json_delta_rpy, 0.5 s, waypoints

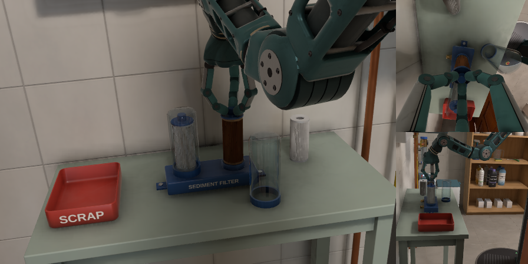R 570 223 161, 0 0 -100, -100 10 0, 14, tips 0 -16 150, 13 8 149, -13 7 149. Camera -214 147 454, 90 17 -40, 15 -99 -7

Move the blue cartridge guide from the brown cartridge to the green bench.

{"arm": {"position": {"x": 0.2, "y": -5.2, "z": 28.3}, "rotation": {"roll": 0.1, "pitch": 0.2, "yaw": -0.3}, "grip": 0.00, "thumb": {"thumb_x": 0.0, "thumb_y": 7.6, "thumb_z": -3.1}, "index": {"index_x": -9.8, "index_y": -6.7, "index_z": -4.8}, "middle": {"middle_x": 10.0, "middle_y": -5.8, "middle_z": -4.6}}}
